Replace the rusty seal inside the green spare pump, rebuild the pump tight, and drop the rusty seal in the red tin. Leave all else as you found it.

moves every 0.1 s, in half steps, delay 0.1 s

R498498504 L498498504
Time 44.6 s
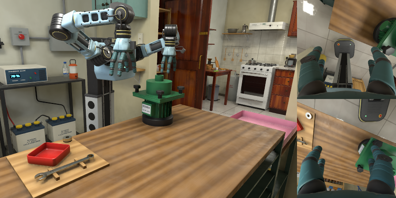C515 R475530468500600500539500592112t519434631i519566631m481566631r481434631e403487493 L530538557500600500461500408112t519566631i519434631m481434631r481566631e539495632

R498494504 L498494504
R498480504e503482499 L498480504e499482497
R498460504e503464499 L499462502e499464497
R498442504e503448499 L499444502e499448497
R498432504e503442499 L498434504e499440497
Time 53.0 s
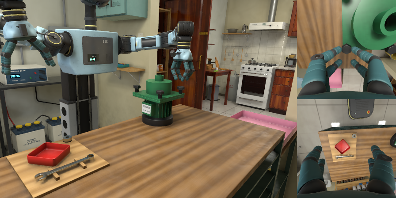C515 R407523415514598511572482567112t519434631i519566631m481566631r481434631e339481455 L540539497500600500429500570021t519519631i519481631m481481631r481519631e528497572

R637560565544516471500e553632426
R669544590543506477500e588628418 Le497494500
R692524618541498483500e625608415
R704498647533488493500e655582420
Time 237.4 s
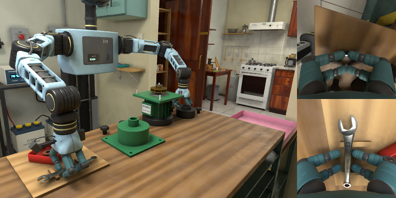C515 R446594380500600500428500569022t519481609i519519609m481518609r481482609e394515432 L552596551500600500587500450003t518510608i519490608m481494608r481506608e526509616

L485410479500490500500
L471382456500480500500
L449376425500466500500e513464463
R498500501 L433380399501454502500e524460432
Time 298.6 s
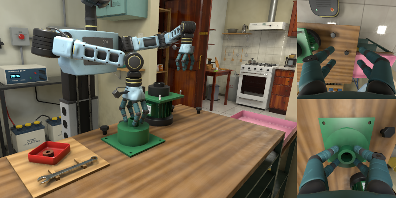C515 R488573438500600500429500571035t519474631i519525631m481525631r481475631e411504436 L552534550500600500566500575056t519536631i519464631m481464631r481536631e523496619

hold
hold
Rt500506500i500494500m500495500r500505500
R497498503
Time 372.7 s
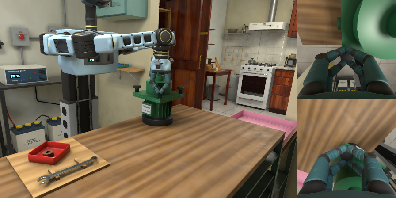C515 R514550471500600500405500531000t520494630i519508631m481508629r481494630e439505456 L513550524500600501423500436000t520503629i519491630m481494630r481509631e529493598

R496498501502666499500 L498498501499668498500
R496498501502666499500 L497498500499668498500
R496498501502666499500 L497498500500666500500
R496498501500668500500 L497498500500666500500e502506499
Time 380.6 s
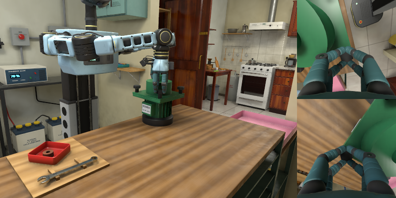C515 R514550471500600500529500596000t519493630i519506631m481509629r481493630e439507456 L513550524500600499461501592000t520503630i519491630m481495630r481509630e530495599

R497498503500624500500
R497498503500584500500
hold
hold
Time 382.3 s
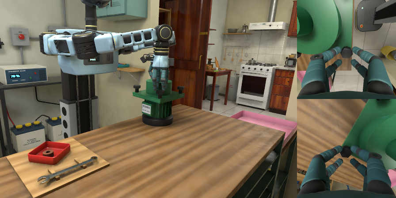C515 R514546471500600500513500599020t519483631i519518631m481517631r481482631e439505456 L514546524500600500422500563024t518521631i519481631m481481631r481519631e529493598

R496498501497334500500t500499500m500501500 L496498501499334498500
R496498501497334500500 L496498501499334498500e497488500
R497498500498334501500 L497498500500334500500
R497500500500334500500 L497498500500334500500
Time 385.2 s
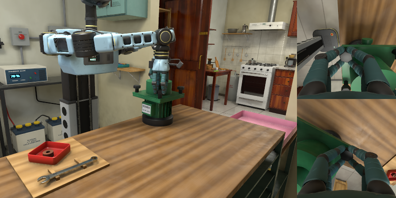C515 R514550471500600500466500406006t519490632i519511632m481513632r481489631e439504456 L514550524500600500564500423004t519508632i519488632m481488631r481512632e528488598

R496500501500660500500t500502499i500497498r500502499 L496502498502666499500m500507500
R496500501500660500500t500509497i500485493m500487495r500513494 L497500500502666499500m500507500
R497500503500660500500t500517492i500475485m500476488r500525486e505512506 L497500500502666499500t499496498i500505498m500507497r500493498e503510495
R497500503500662500500t500521489i500468479m500470483r500532480 L497500500500666500500t499489494i500517492m500519489r500481491
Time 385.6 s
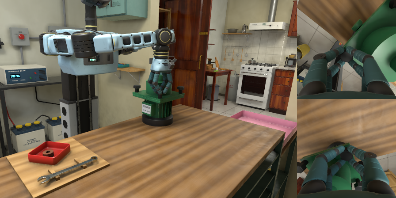C515 R514550471500600500407500464004t519489631i519509632m481512630r481490632e438504455 L513550524500600500482500402003t519506631i519487631m481490633r481513631e529490599

R496500501502662499500m500473484r500529481 L497500500500666500500t499482489i500527485m500528481r500471483
R496498501502662499500 L497500500500664500500t499480488i500528483m500531479r500469481e502506499
R497498500502662499500 L498498501500664500500i500527484m500529481r500471482
R497498500501662502500 L497498500500664500500
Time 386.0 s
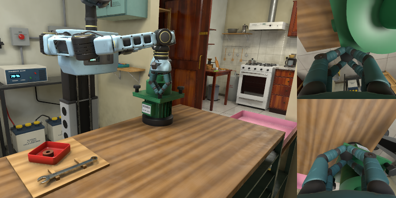C515 R514550471501600500412501547000t520492630i519507631m481508629r481494630e439506456 L513550524500600500412500452000t520504630i519491629m481493630r481510630e529492598

R497498500501662502500 L497498500500666500500
R496498501500662500500 L497498500500662500500e502506496
R496498501500662500500t499514493i500474484m500478487r500524485 L498498501500648500500
R496498501500658500500t498515492i500472482m500476485r500526483 L498498501500626500500
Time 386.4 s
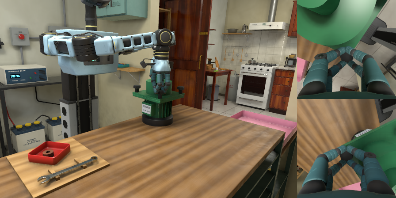C515 R514550471500600500479500598000t520493629i519507631m481507630r481494630e439507456 L513550524500600500407500537000t520503630i519491629m481493630r481509630e529493598

R496498501502644499500t498516491i500471481m500475484r500528482 L498498501500586500500
R496498501500624500500 L498498501500548500500
R496498501500584500500
hold
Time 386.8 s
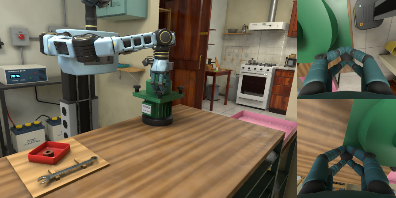C515 R514550471500600500555500583000t519493629i519507631m481508630r481494630e439508456 L514550524500600500440500580000t520503630i519491629m481494630r481509630e529494599

hold
hold
R496498501500502500500
hold
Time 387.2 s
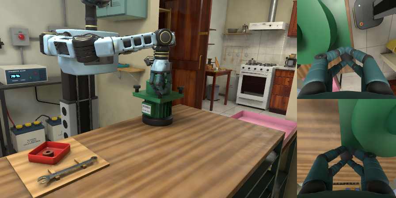C515 R514550471500600500571500571000t519493629i519507631m481508630r481494630e439508456 L514550524500600499442500582000t520503629i519491629m481495630r481509630e529494599

hold
Rt499513494i500477487m500480489r500521488 Lt499483490i500526485m500526483r500472483
R496494501t500504498i500492496m500493497r500508496 L497494500502500499500t499492495i500516491m500516490r500482490
R496476501500494500500t500499500i500501500m500501500r500499500 L496476501502498499500t499510500i500497499m500495498r500502498
R496458501500480500500t500497500i500503500m500503500r500497500 L497458503502488499500t499523502i500483502m500480501r500516501
R494454500500444500500t500495500i500504500m500505500r500495500 L495454507502454499500t499525502i500480502m500477502r500519501
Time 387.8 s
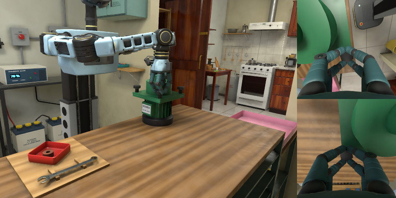C515 R514550471499600500570501571002t520491630i519509631m481509630r481492631e439508456 L514550524500600500441500581001t520507629i519489629m481493629r481511630e529494599

R494464500499404498500t499482500i500519499m500518500r500481499 L492466515500416500500t498520501i500482502m500479502r500517501e495484507
R495486497500374500500t499484501i500518500m500516501r500482500 L491486518500384500500t499508500i500492501m500490501r500509501e495486512
R498498494500358500500t499487501i500514500m500513501 L494496518500368500500t499501500i500498500m500497500r500503500e495488515
R498500494500352500500 L496500517500362500500t500498500
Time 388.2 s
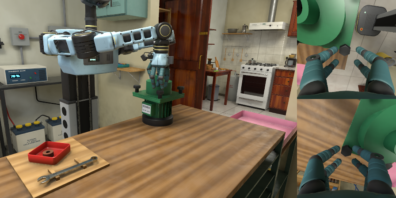C515 R513544471500600500529500596032t519476630i519524631m481523631r481477631e439504457 L513544526500600500413500549041t519530631i519472631m481472631r481528631e529491600

R496500495500350500500 L494504518500368500500r500499500
R495498497499348498500 L493522514500400500500
R495498497499350498500m500501500 L495538510500440500500
R496498495499350498500 L495536504500472500500
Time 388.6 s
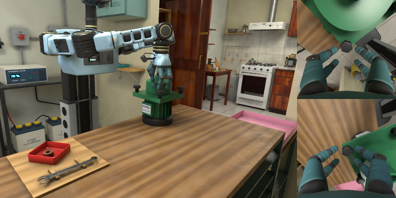C515 R513544470500600500451500587038t519473631i519527631m481527631r481473631e439504456 L513546528500600500401500486039t519528631i519472631m481472631r481528631e528491603

R498498494500350500500 L496524501
R498498494498348501500
R496498495498348501500
R495498497499348498500
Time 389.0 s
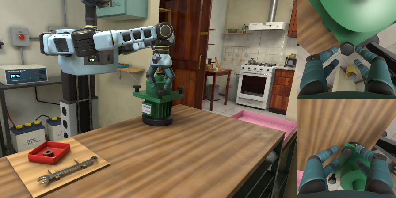C515 R513544469500600500403500524039t519473631i519527631m481527631r481473631e439503456 L513550528500600500402500478039t519528631i519472631m481472631r481527631e528492603

R495498497499350498500
R496498495499350498500
R496498495500350500500
R496498495500348500500
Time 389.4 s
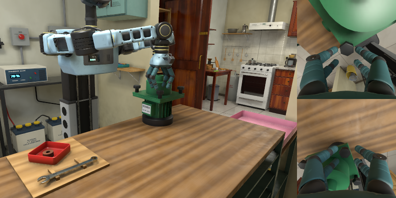C515 R513544468500600500416500446039t519473631i519527631m481527631r481473631e438502455 L512550528500600500402500478039t519528631i519472631m481472631r481527631e528492603

R496500495500348500500
R496500495500348500500
R496500495500350500500
R496498495499350498500
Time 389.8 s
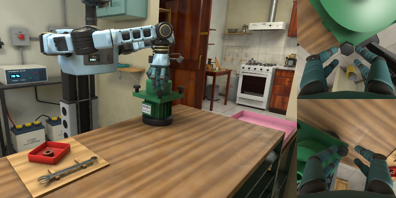C515 R513544468500600500481500402039t519473631i519527631m481527631r481473631e438501455 L512550528500600500402500478039t519528631i519472631m481472631r481527631e528492603

R496498495499350498500
R495498494499348498500
R495498494500348500500
R495498494498350501500
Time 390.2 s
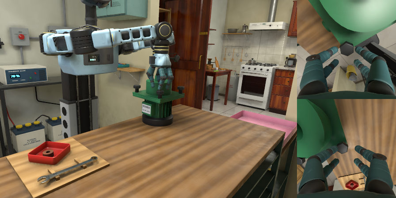C515 R513544467500600500558500419039t519473631i519527631m481527631r481473631e438501455 L512550528500600500402500478039t519528631i519472631m481472631r481527631e528492603

R496502495498358501500
R496522498500392500500
R496540498500432500500
R496538498500466500500
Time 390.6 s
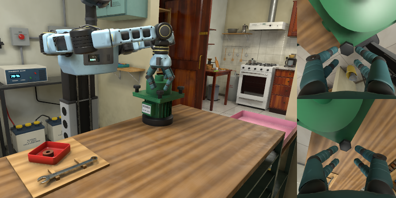C515 R513546466500600500597500476039t519473631i519527631m481527631r481473631e438501455 L512550528500600500402500478039t519528631i519472631m481472631r481527631e528492603

hold
hold
R496502501
hold
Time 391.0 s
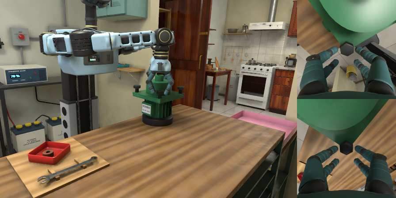C515 R513550466500600500599500486039t519473631i519527631m481527631r481473631e437503454 L513550528500600500402500478039t519528631i519472631m481472631r481527631e528492603

hold
Rt500505500i500495500m500495500r500504500 L497498500500494500500t500495500i500505500m500505500r500495500
L497498500500488500500
Ri500495500m500495500r500504500 L494498500500484500500t500495500i500505500m500505500r500495500
Rt500505500i500495500m500495500r500504500 L494498500500484500500t500495500i500505500m500505500r500495500
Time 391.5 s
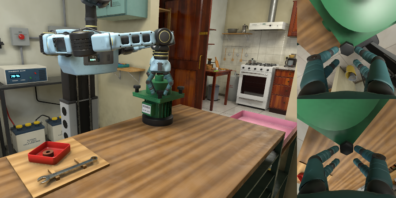C515 R513550466500600500599500486032t519476631i519524631m481524631r481475631e437503454 L512550528500600500403500476033t519524631i519475631m481475631r481524631e528492603

R497498500500502500500t500504500i500495500m500495500r500504500 L494500500500488500500t500499500i500505500m500505500r500495500
Rt500505500i500499500m500495500r500504500 Li500505500m500505500r500495500
Rt500499500m500495500r500504500 L497500500500498500500t500501500i500501500m500505500r500495500
R497500500500502500500m500495500r500504500 Lm500505500r500495500
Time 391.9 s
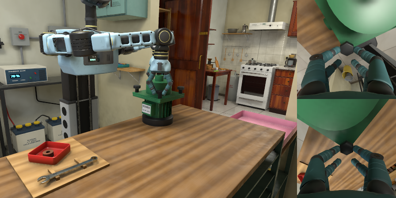C515 R513550466500600500599500485027t519479631i519522632m481519631r481479631e437503454 L512550528500600500405500469027t519523631i519479631m481480631r481519631e528492603

Rm500495500r500504500 L497498500502502499500m500505500r500495500
R496500501500504500500m500495500r500504500 Lm500505500r500495500
Rm500495500r500504501 L497498500500502500500m500505500r500495500
Rm500495500r500504501 L497500500500502500500m500505500r500495500
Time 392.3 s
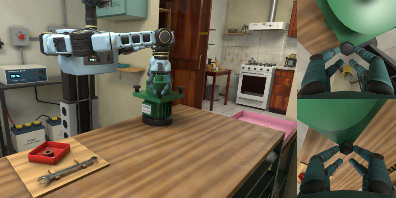C515 R513550466500600500599500484028t519478631i519522631m481514631r481483631e437503454 L512550528500600500405500470028t519523631i519479631m481486631r481514631e528492603

Rm500495500r500504500 L497500500500504500500m500505500r500495500
R496498501502506499500m500495500r500506500 L498500501500508500500m500505500r500495500
R493498501502530499500m500495500r500506500 L501498502500528500500m500505500r500495500
R488498502502558499500m500496500r500506500 L506498500500550500500t500498499i500503499m500501499r500499499e500500500
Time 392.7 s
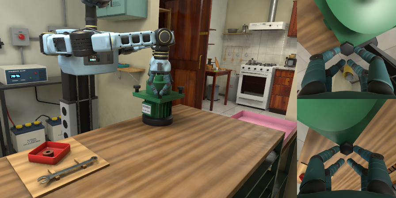C515 R513550466500600500599500483029t519478631i519522631m481508631r481488631e437503454 L512550528500600500404500471028t519523631i519479631m481491631r481508631e528492603

R485500504500578500500r500506500e495510494 L508498501500570500500t500485495i500522492m500519490r500482490
R482500507500588500500t500508498i500488496m500490495r500510495 L510500499500580500500t500473488i500539478m500534474r500466474
R484500509500592500500t500521492i500469486m500472482r500528482 L510498499500584500500t500466481i500547465m500541461r500459461
R485500510500594500500t500532483i500455470m500460464r500540465 L512498498500584500500m500540463
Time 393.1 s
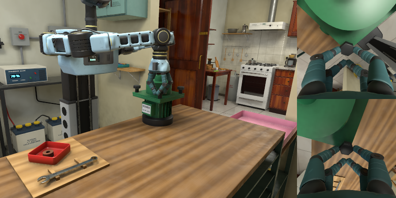C515 R511550467500600500587500450028t519478631i519522631m481506631r481493632e436504453 L514550528500600500400500502024t519521631i519481631m481495630r481505630e528493603

R486498512500590500500t500533481i500452465m500458460r500541461 L510498497500580500500i500546465r500460463e500498494
R488498510500586500500r500541461 L509498495500576500500
R491498511500576500500 L506498495500568500500
R492498509502566499500 L506498495500560500500
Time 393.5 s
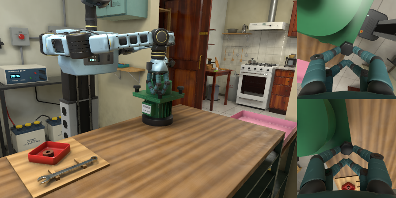C515 R510550468500600500554500416024t518481630i519520631m481504630r481495630e435505452 L516550528500600500410500544023t520520630i519481631m481495629r481504630e528493603

R491498508502556499500 L503498495500552500500
R492498506502546499500 L502498496500542500500
R494498505501532502500 L500498497500530500500
hold
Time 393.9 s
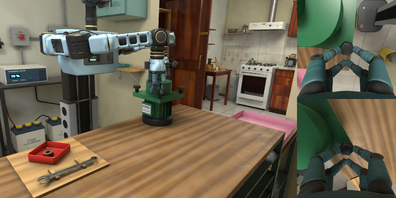C515 R509550470501600500525499403024t517481630i519521631m481504630r481495630e435505451 L517550527500600500427500568023t520520630i519481631m481495629r481504630e529493603

R494498502501510502500
hold
hold
hold
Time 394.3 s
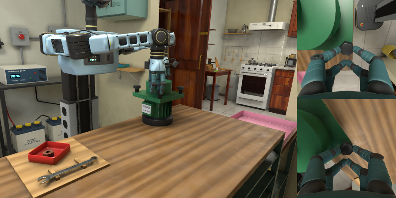C515 R509550470500600500519500402024t517481630i519521631m481504630r481495630e435505451 L517550527500600500431500572023t521520630i519481631m481495629r481504630e529494603

R494498500500494500500t502525488i499461477m500466472r500534473 L496498501500494500500t498475488i501538476m500533474r500467474
R495498497500482500500t501509497i500485495m500487493r500513493 L494498502500486500500t499491497i500515494m500513493r500487493
R495498497500476500500t500499500i500501500m500501500r500499500 L494498502500480500500t500501500i500499500m500499500r500501500
R496498495500476500500t500497500i500503500m500503500r500497500 L494498502500482500500t500503500i500497500m500497500r500503500
R495498497500482500500t500495500i500505500m500505500r500495500 L494498502500486500500t500505500i500495500m500495500r500505500
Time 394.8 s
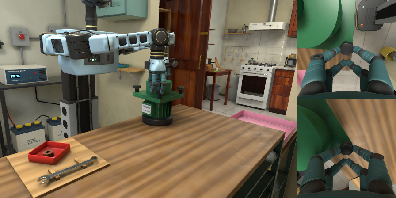C515 R509550470500600500526500403026t517480630i519522631m481505631r481493631e435505451 L517550527500600500426500568025t521522630i519480631m481494630r481505630e529494603

R495494497t501482500i500516499m500526500r500475500 L496494501t499518501i500483500m500475501r500526501
R496472498t501480500i500521499m500530500r500471500 L496474501t498520501i500479500m500471501r500529501
R489448499t501487501i500513500m500526500r500475500 L501448507500496500500t498512501i500486500r500526501
R451430497500502500500i500504500 L517428538500482500500t499501500i500494500m500486500
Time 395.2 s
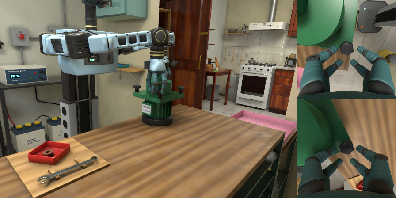C515 R509549469500600500533500406052t518466630i519534631m481523632r481476632e435505451 L517549527500600500422500563053t520537631i519468631m481477631r481524632e529494603

R403426494500508500500t501500501m500507500e431462443 L536420580500464500500
R358436487500512500500t501502500m500503500e391454422 L553426615500448500500m500497500
R331448486500514500500e369456420 L562436638502436499500
R317458485500514503500t500501500i500499500 L569444649502432499500
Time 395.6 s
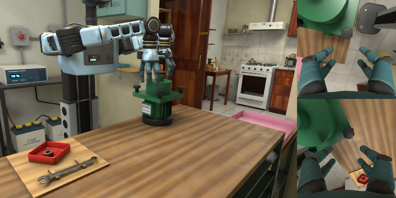C515 R499538468501600500530499405062t519461631i519539631m481537631r481463631e426499444 L522538536500600499414500551060t519538631i519461631m481463631r481537631e526493612

R314464485501514504500 L570450648502432499500
R314464485501516504500 L559460628503440500500
R321466484501516504500 L546470600503454500500
R344472486501514504500 L526480562503470500500
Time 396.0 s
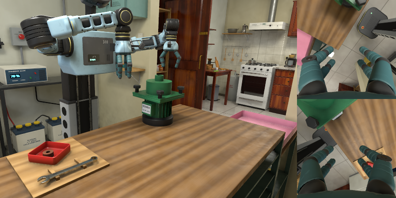C515 R471532466502600499523499403061t519462631i519538631m481538631r481462631e403496434 L532530559500600499402500518060t519538631i519461631m481462631r481538631e517498630

R377478489
R423488492501506504500 L505496512
R461494497
hold
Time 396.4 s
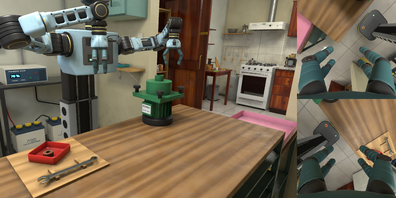C515 R450528464501600500517499401061t519462631i519538631m481538631r481462631e384496431 L536527566500600499400500506060t519538631i519461631m481462631r481538631e514500634

L500500503502500499500
R496498501
L496498501
hold
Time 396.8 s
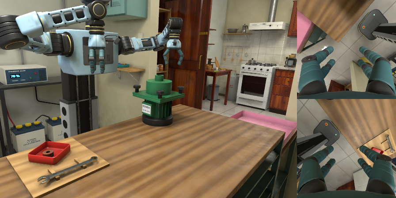C515 R449528464500600500516500401061t519462631i519538631m481538631r481462631e383496431 L536528566500600500400500505060t519538631i519461631m481462631r481538631e514500634

hold
hold
hold
hold
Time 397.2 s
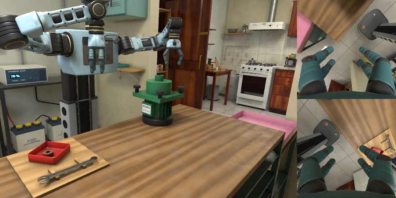C515 R448528464500600500516500401061t519462631i519538631m481538631r481462631e383496431 L536527566500600500400500505060t519538631i519461631m481462631r481538631e514500634

hold
hold
hold
hold
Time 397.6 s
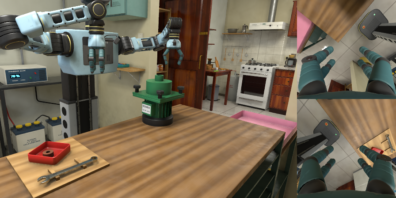C515 R448528464500600500516500401061t519462631i519538631m481538631r481462631e383496431 L536527566500600500400500505060t519538631i519461631m481462631r481538631e514500634

hold
hold
hold
hold
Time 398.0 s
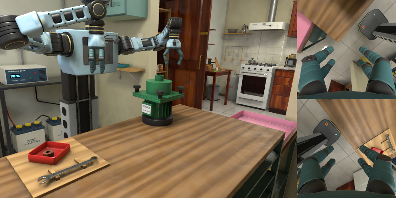C515 R448528464500600500516500401061t519462631i519538631m481538631r481462631e383496431 L536527566500600500400500505060t519538631i519461631m481462631r481538631e514500634

done
